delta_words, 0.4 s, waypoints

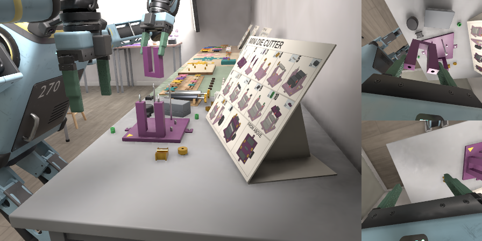R -176 125 523, 0 100 0, 17 0 98, 110. L -100 83 954, -22 94 -26, 76 0 -65, 76. Base. Camera 311, -1 33 94, 100 4 0

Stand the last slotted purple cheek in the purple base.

R right 0 L right 30 near 82 ccw 31 close 12 B500500500
